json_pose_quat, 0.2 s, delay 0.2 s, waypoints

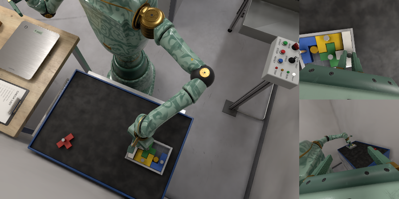R 307 -191 1284, 27 96 -7, 96 -28 -4, 110. L 477 471 1011, 29 -5 -95, -13 -99 1, 15. Base. Camera 526 580 1963, -25 -19 -95, -60 80 0
{"right": {"position": [0.307, -0.191, 1.284], "rotation": [0.423, -0.593, -0.427, -0.535], "gripper": 0.110}, "left": {"position": [0.477, 0.471, 1.011], "rotation": [0.015, 0.986, -0.064, 0.150], "gripper": 0.015}, "base": [0.000, 0.000, 0.000]}

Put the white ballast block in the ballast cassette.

{"left": {"position": [0.477, 0.471, 1.003], "rotation": [0.014, 0.986, -0.061, 0.152], "gripper": 0.000}}
